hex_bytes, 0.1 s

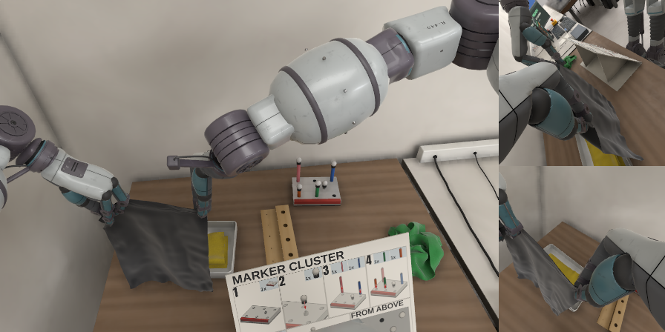R -142 568 517, -22 96 -17, -27 11 96, 0, tips 19 47 154, 26 61 154, 6 59 154. L -346 573 508, 1 99 14, -100 0 7, 0, tips 18 -51 153, 33 -61 155, 7 -67 157. Base. Camera 931, -4 66 75, 100 6 0

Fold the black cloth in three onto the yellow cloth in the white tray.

7D7831843800800800FFF8008008008008008008008008007DD7F6852800800800FFF800800800800800800800800800800800800
